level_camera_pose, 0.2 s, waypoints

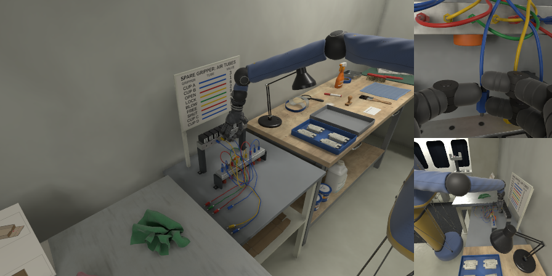R 86 752 1132, -17 98 -8, -80 -19 -57, 1, tips 0 -13 159, 15 7 161, -15 14 160. Base. Camera 941, -4 54 84, 100 7 0
R522688533483598492420481443001t500500500i500500500m500500500 B500500500

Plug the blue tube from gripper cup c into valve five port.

Rt500513492i500488493m500489495
